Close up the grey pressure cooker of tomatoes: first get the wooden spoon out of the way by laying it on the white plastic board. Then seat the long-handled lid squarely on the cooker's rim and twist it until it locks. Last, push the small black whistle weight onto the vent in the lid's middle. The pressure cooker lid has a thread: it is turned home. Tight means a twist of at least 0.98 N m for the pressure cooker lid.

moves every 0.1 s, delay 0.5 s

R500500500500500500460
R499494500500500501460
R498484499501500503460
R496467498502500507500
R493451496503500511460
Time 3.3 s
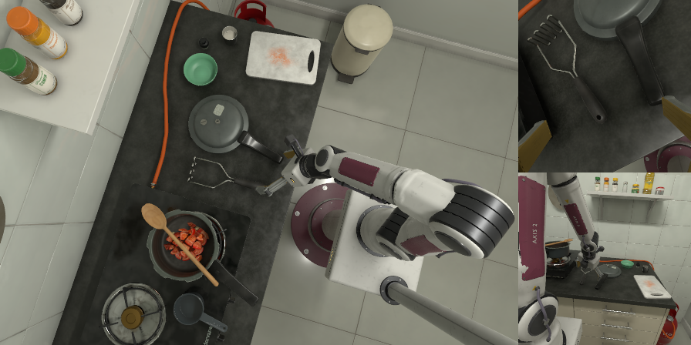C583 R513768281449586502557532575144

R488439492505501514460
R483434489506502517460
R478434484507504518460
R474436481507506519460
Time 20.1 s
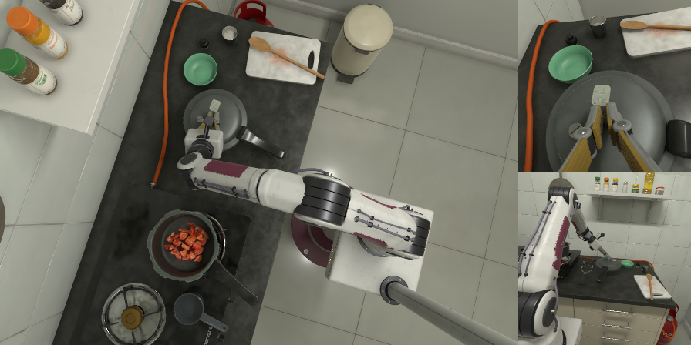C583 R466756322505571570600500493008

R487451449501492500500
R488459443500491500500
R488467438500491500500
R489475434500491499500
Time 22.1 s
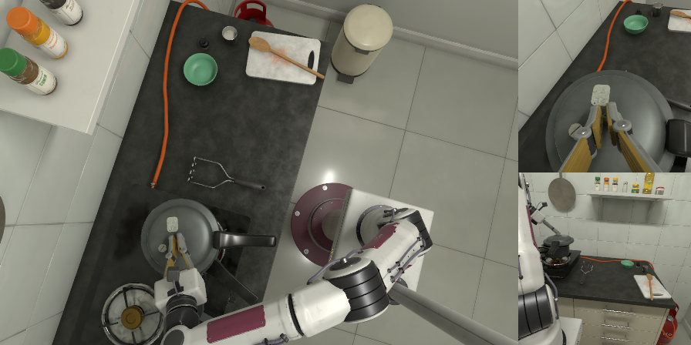C583 R451720228476570567594500534008

hold
hold
R500500500499501499500
R500502500498502498500
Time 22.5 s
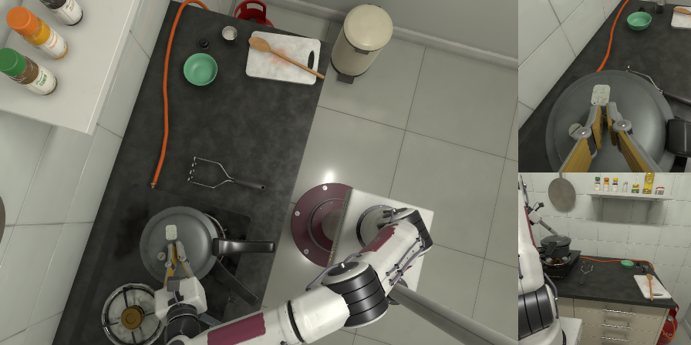C583 R450720226475570566593500535008

R500505501498503497500
R500506501497503496500
R499507500498503497500
R500506500
R500507499
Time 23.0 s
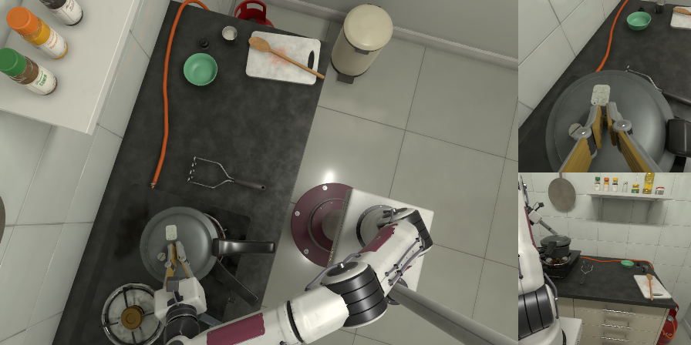C583 R450720226476571566594500535008

R500506500
R500506500
R500506500500500499500
R500506500
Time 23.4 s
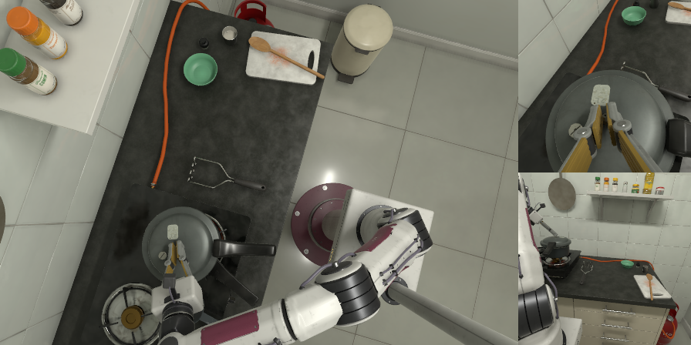C583 R450722226481574565595497532008

R500506500
R501505500
R501505500
R501507499
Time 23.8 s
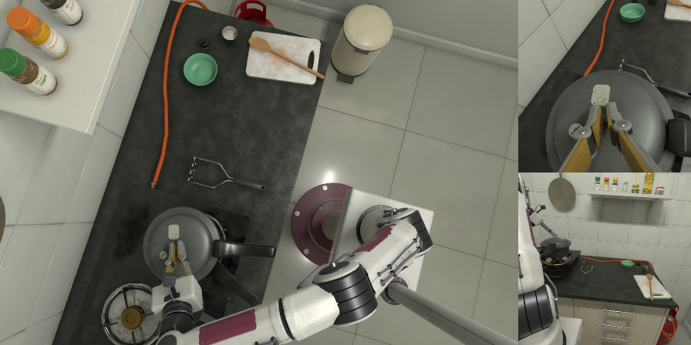C583 R450724226481574565595497531008

R500499500
hold
hold
hold
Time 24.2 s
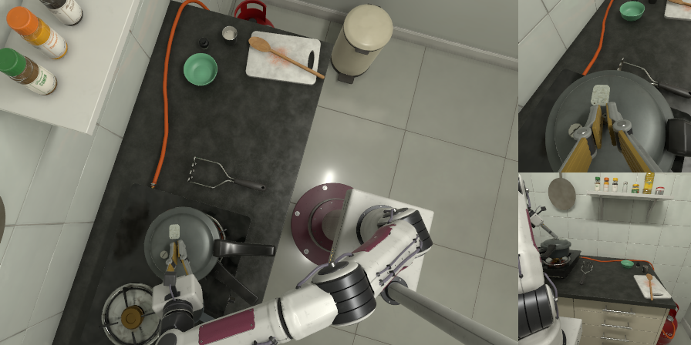C583 R450726226481574565595497531008

hold
hold
R500500499
R500501499
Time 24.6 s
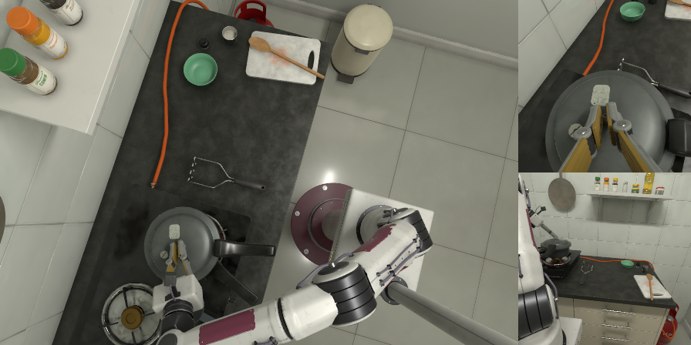C583 R450726226481574565595497531008

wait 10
R500499500
hold
hold
hold
R500499500500500500528
R500500500
hold
hold
hold
hold
hold
R500496500
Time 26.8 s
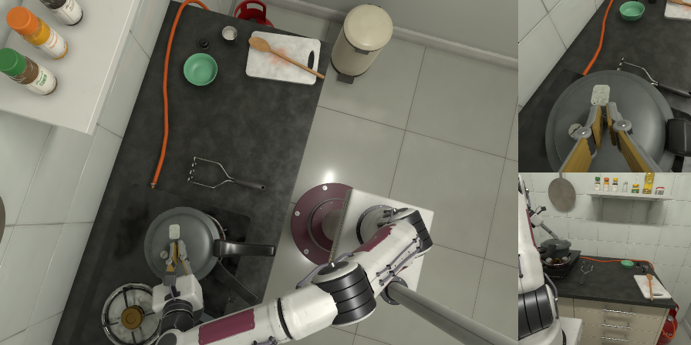C583 R450726226481574565595497531019

R501488500500500500540
R504479498500496500540
R509471496501490501540
R515473494501484500540
R521480492502480500540
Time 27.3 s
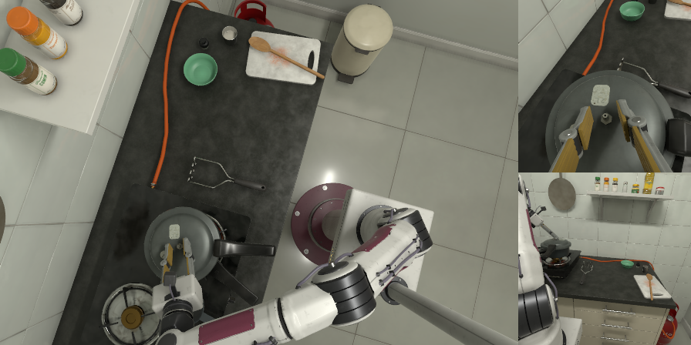C583 R450726226481574565595497531036

R525490490502479499540
R528496489502478499540
R528501489502478499540
R527505490502478499540
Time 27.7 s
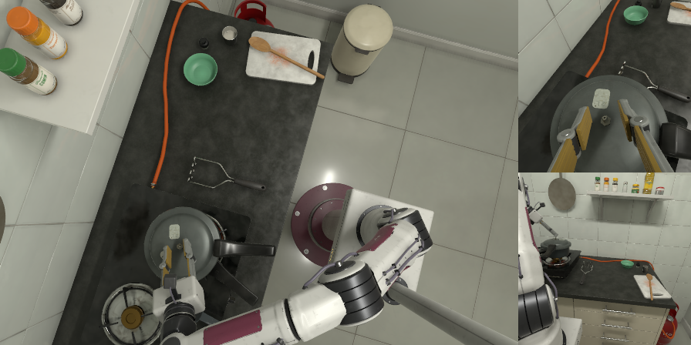C583 R452718225475573563592497539062

R526509490502478499540
R525512490502478499540
R525515491502478499524
R525518490502478499500
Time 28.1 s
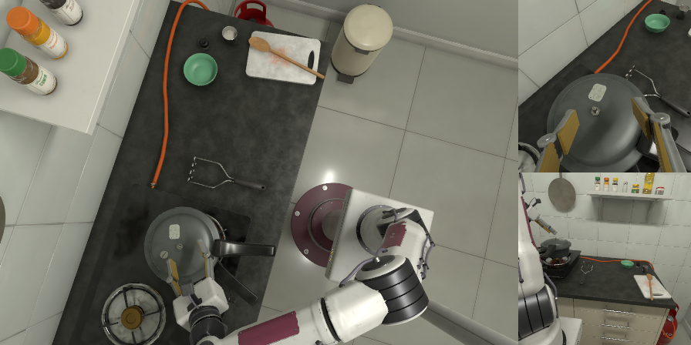C583 R461716222461572557580495560080

R525521491502479499500
R524523491502480499500
R521521492501484499500
R517517494500488499500
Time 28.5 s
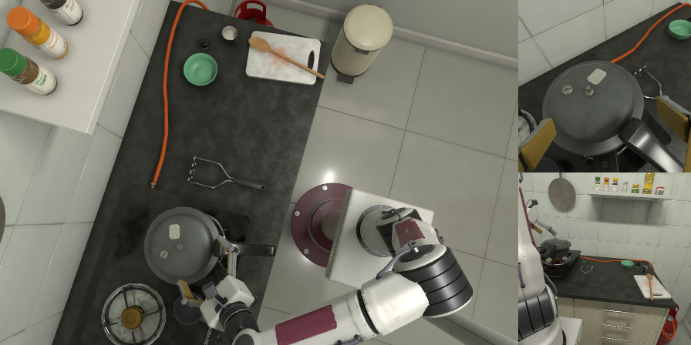C583 R469719219448571548562492578144

R511512496500492499500
R506506498
hold
hold
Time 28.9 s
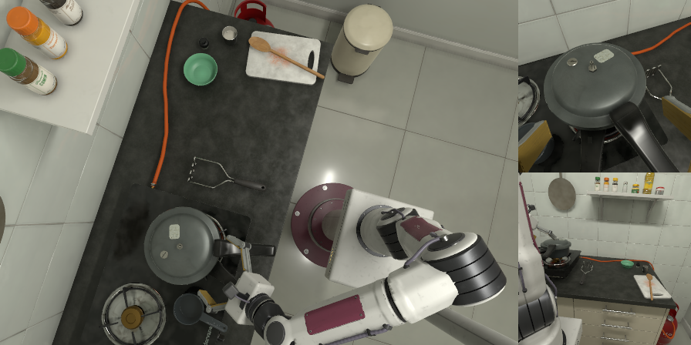C583 R477726216438570537542490590144

hold
R500510501
R500522503
R501535504
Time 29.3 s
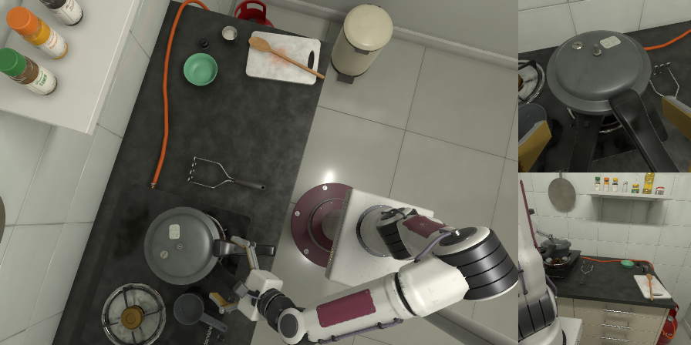C583 R479729215436570533536489593144

R501541505500500500492
R502538504
R502531503500500500482
R505519499
R509509495499502499493
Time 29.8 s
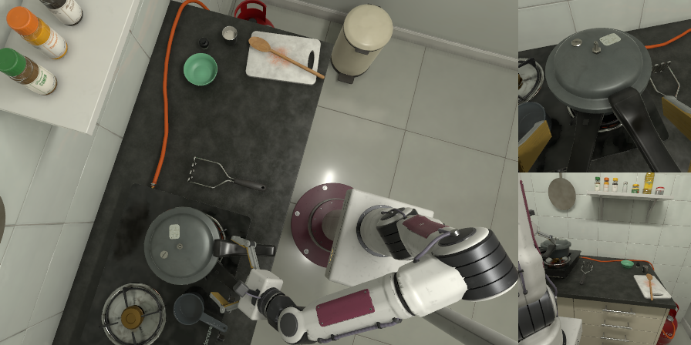C583 R479733215437570533536490593144

R515503489499504499500
R518500485500505500485
R520498481500507500500
R519497480500508500477
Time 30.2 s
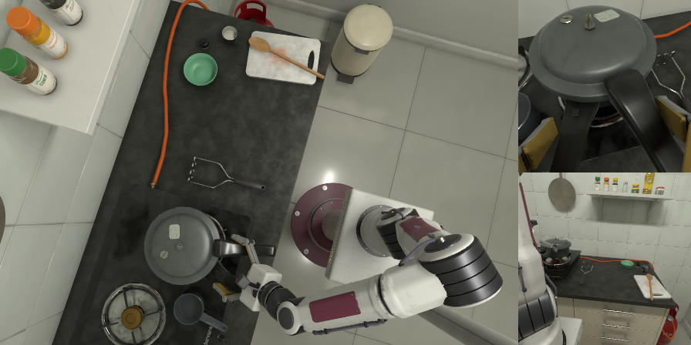C583 R480745216437570533536489593126

R512496481500508500500
R505496483500508500473
R499497485500508500500
R497497487500508500477
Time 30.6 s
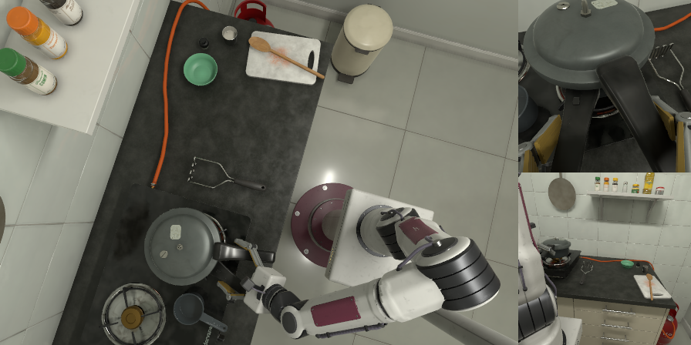C583 R484746213438570535540490591106

R496498488500507500500
R496498490500507500486
R496498491500506500500
R496499493500504500488
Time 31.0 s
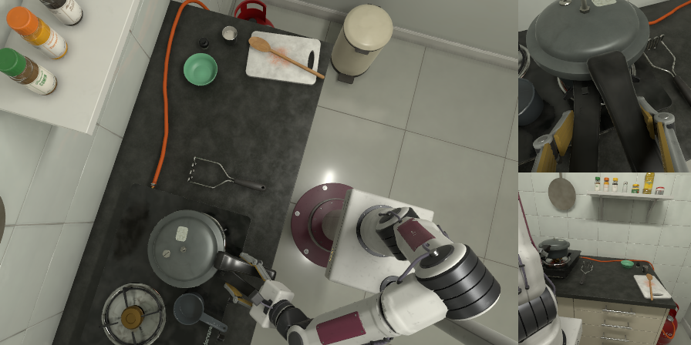C583 R488745207442570541548490587069

R497499495500503500500
R498499497
hold
R500499499500501500500
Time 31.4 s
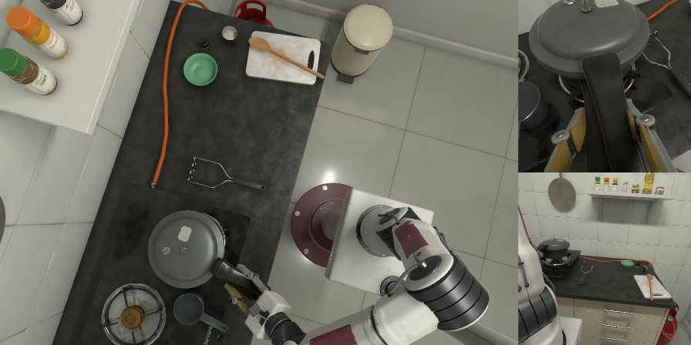C583 R487744203445570545555489583046

R500499500500501500504
hold
hold
hold
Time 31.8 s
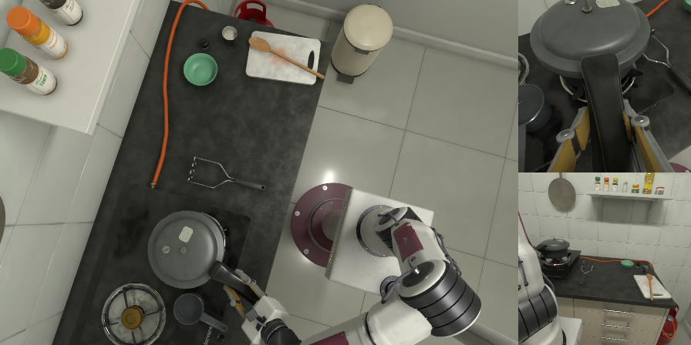C583 R486744201447570547558490581041

hold
hold
hold
hold
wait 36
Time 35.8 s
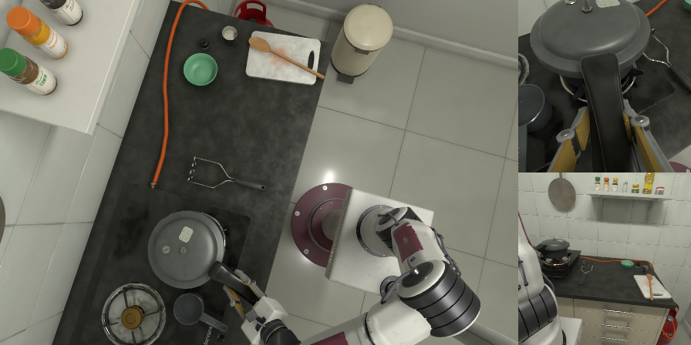C583 R486744201447571547558490581041

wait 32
R500499500501501500490
hold
hold
hold
hold
hold
hold
hold
hold
hold
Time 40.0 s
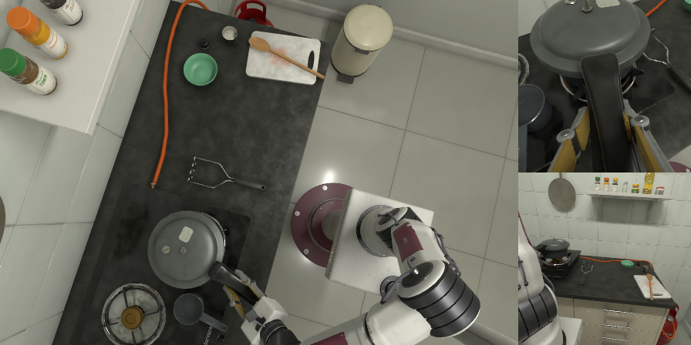C583 R486744201447571547558490581041

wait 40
R500499500500500500530
hold
hold
hold
hold
hold
hold
hold
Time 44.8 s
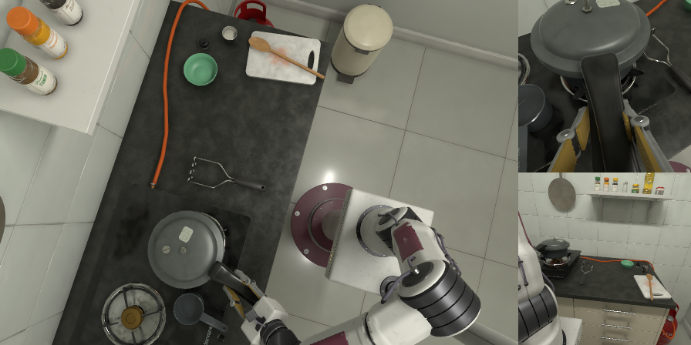C583 R486744201447571546558490581040

R500497500
R500488499
R498475499500500500489
R496458500499500502500
R493447506498500503500
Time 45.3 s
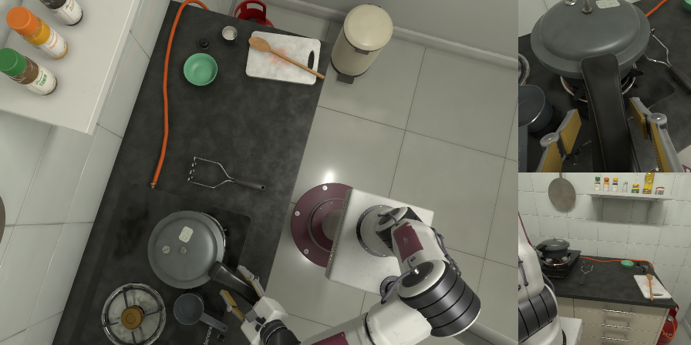C583 R486744201447571547558490581071

R488444518497501503500
R482452533498503503500
R477469547500505501500
R474485557501507499500
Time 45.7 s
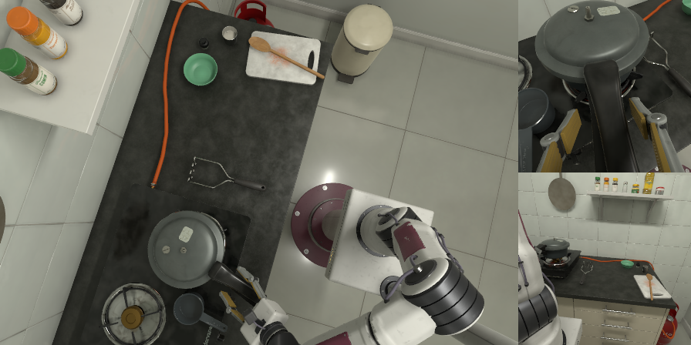C583 R485737201447571547558490581071

R473497563501508498500
R474504566501508498500
R477508567501507498500
R480510568500507499500
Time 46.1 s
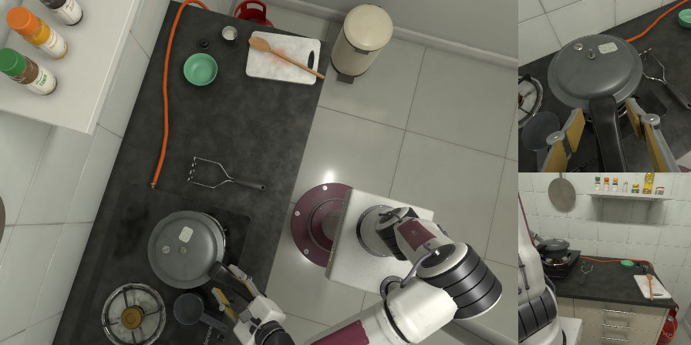C583 R480721209446570546560494580060

R483512568500507499500
R485513569499507500500
R486514569499507500500
R487514569499507500500
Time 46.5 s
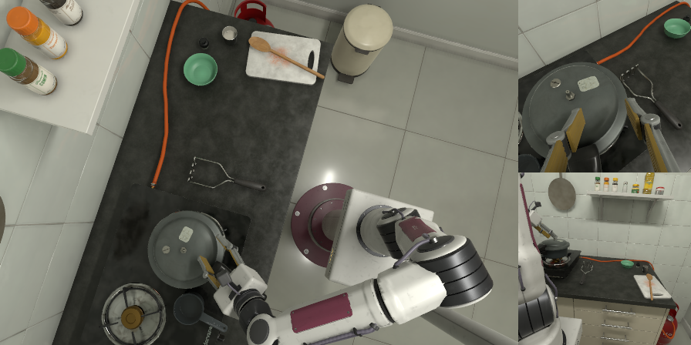C583 R472721230452572551567492574060

R489515569499507500500
R490515569499507500500
R491516569498508500500
R491516569498508500500
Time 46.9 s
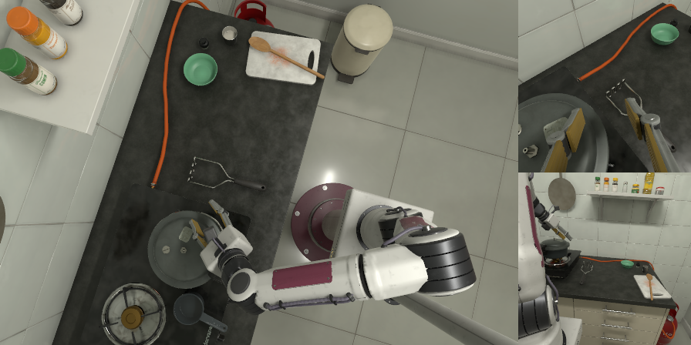C583 R467725253457573553572492569060

R492517569498508501500
R492517569499508501500
R493517569499508501500
R492517569499508500500
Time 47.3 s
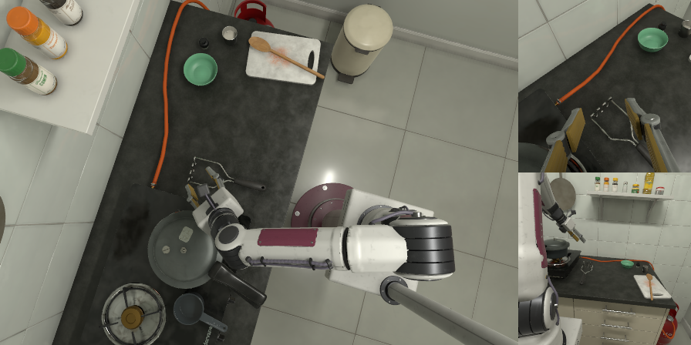C583 R463729275462574555577493563060

R493518569499508500500
R492518569499507501500
R493517569499507501500
R493517570500507501500
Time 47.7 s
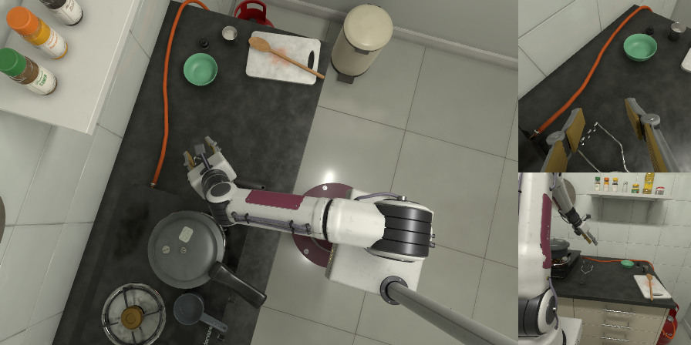C583 R461735298467576556583495556060

R492517569500508501500
R492517569500508501500
R492517569500507501500
R493518569500507501500
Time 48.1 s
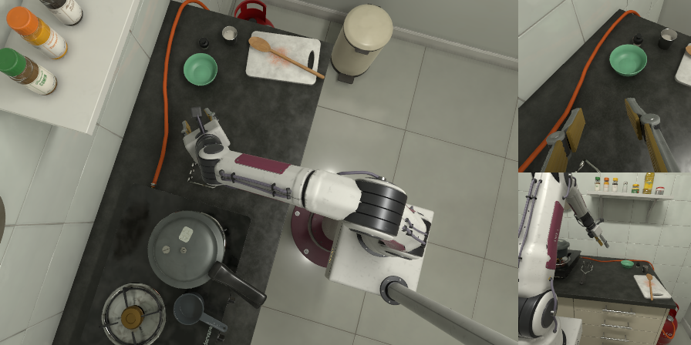C583 R459740321471577558587496549060

R494520568500506501500
R494522568501506502500
R495524567501506502500
R496528566501506502500
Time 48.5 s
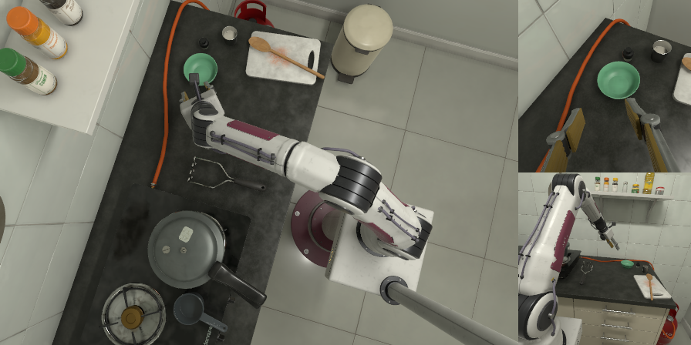C583 R456746343476577559591497541060

R498531564500505501500
R499535561500504501500
R501537556501504501500
R502537548501503501500
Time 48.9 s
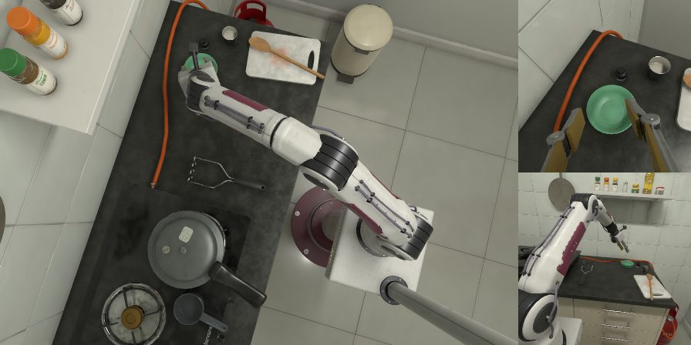C583 R455752366480577560594498534060

R502531536501502501500
R502523524
hold
R501506506
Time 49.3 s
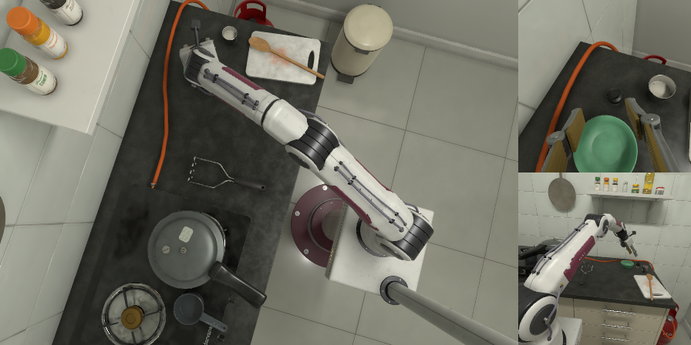C583 R454763386483577561596499529060

R500501502
hold
hold
R498510503
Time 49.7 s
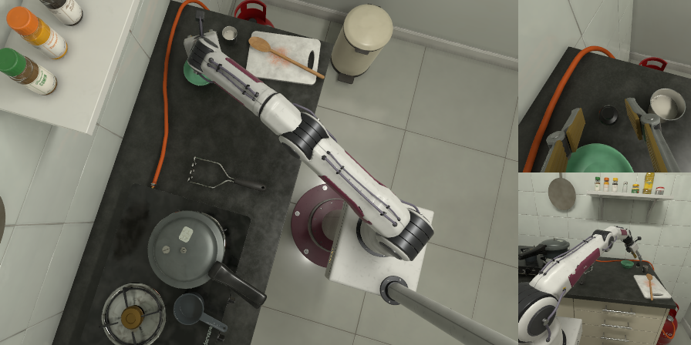C583 R455771396483577561596499527060

R497521506
R497532508
R497535508
R498533506
R498528504
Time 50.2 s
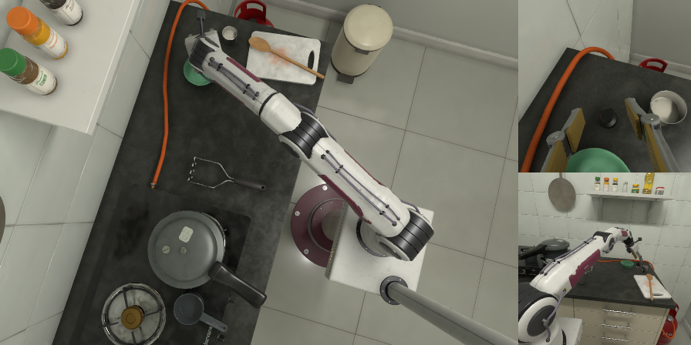C583 R455772396483577562596500527060

R499517502501500501500
R499509501
hold
R500501500500500500460
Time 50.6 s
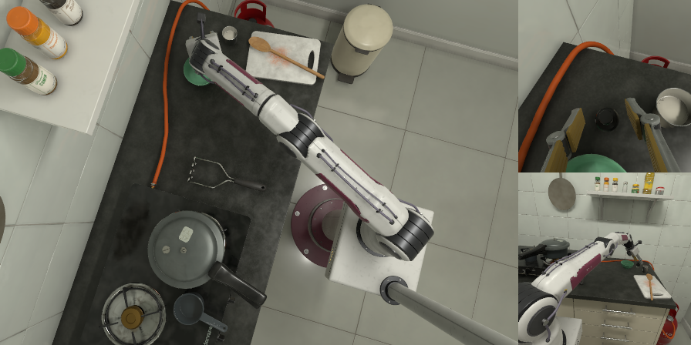C583 R454781399483577562596499527060

R500500500500500500460
R500500500500500500460
hold
R500500500500500500460
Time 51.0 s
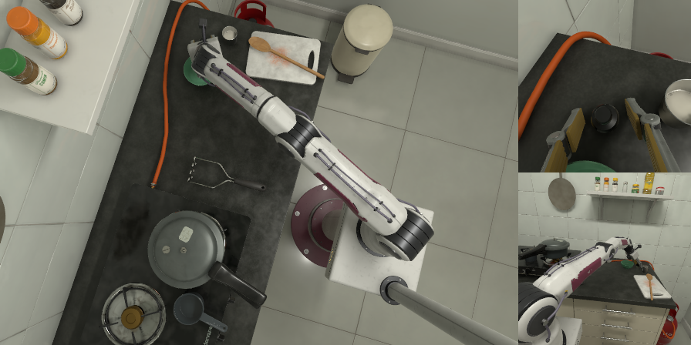C583 R454787399483576562596500527060

R500500500500500500463
hold
hold
hold
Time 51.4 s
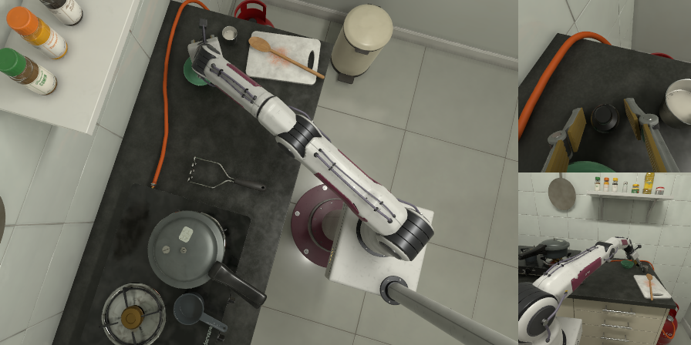C583 R454787399483576562596500527037

hold
R500490500
R500478499
R499459497
R498445493501499501500
R497436487501497501500
R496434480501496501500
R496441469499494500500
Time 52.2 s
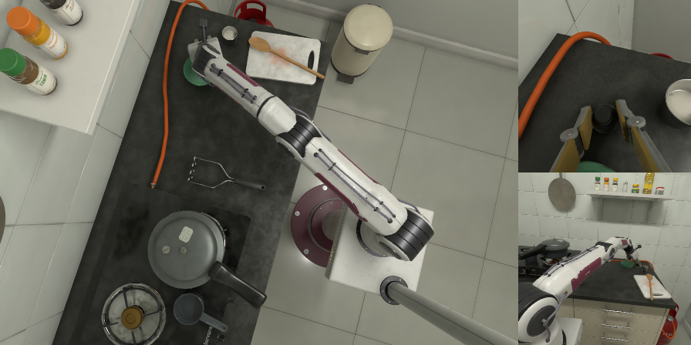C583 R454786399483576562596500527034

R495448459499493499500
R495455449498491498500
R495461442498491497500
R495466438498490498500
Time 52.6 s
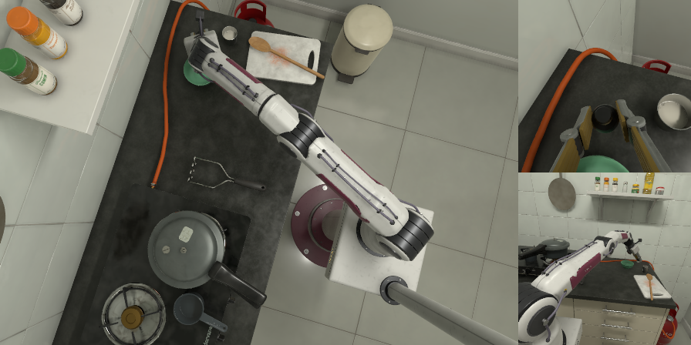C583 R453769397481575563596501529034

R494470435498490498500
R495472434498489499500
R494474432498489499500
R494475432499489500500
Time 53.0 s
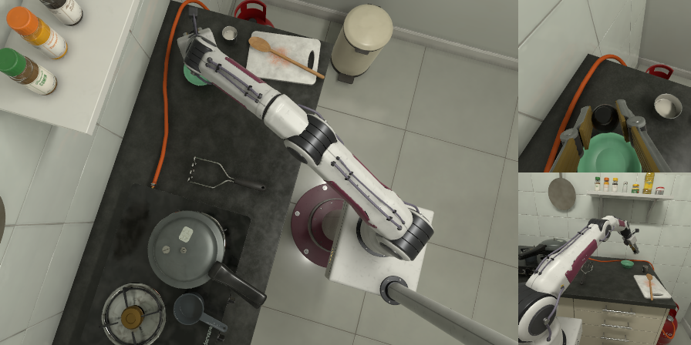C583 R451752384476576561593500537034

R494476432499489500500
R494476433500488500500
R495477433500488500500
R496478432500488501500
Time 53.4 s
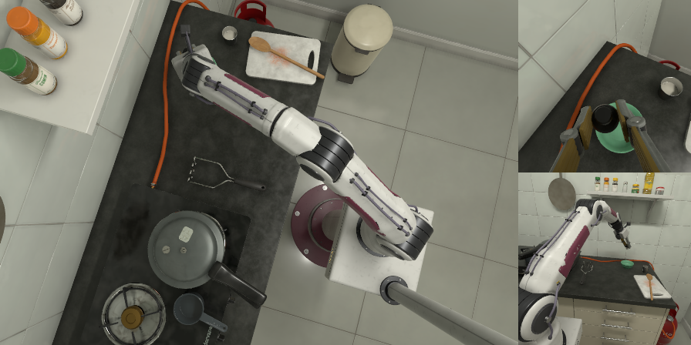C583 R449742363471577557588499547034

R496479431500488501500
R497480431500488501500
R498482430500488500500
R499483430500488500500
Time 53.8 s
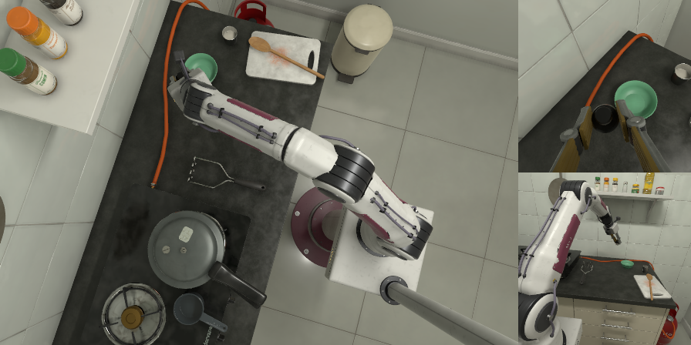C583 R447734340464577552581499558034

R500485430500489500500
R501486430500489500500
R502488430500489500500
R503489429500489500500
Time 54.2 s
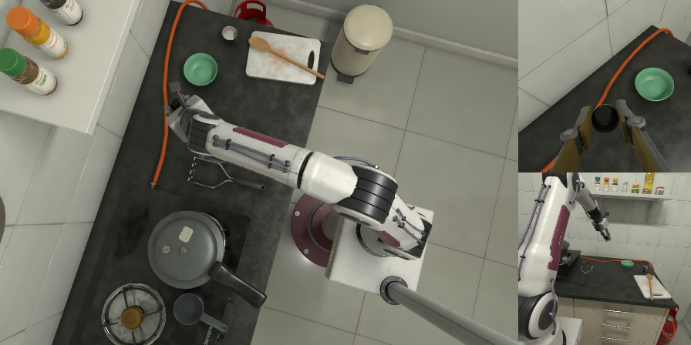C583 R446727318456576548573499569034

R504491429500489500500
R505492429500489500500
R506494429499489500500
R507495428499490499500
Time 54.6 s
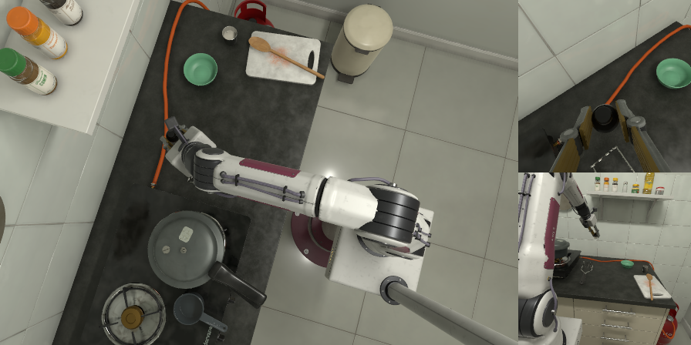C583 R445722295450575542564499577034

R509497428499490499500
R510498429499491499500
R510500430499491499500
R510501432498492499500
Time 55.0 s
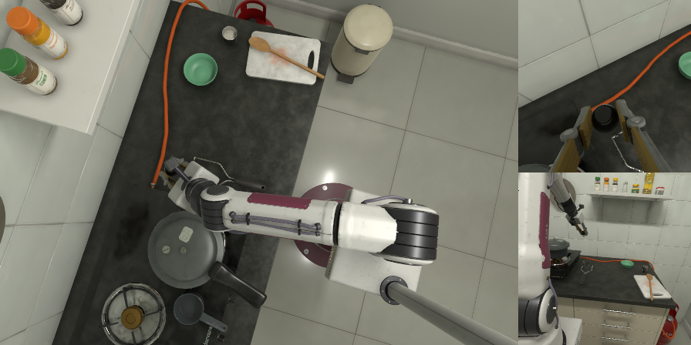C583 R447719272445575536554499584034

R510502437498493499500
R509502449499494500500
R506502463499495500500
R504501478
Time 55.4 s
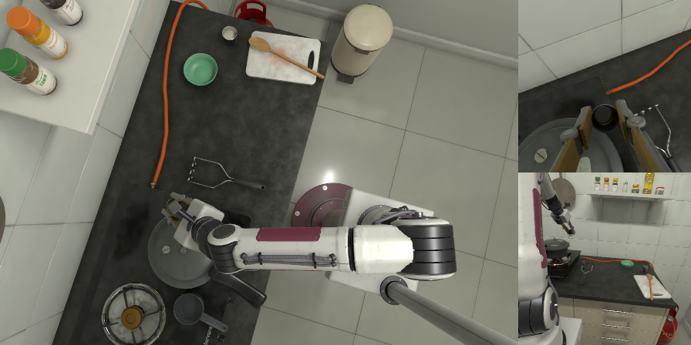C583 R449718248442576530544499590034

hold
hold
hold
hold
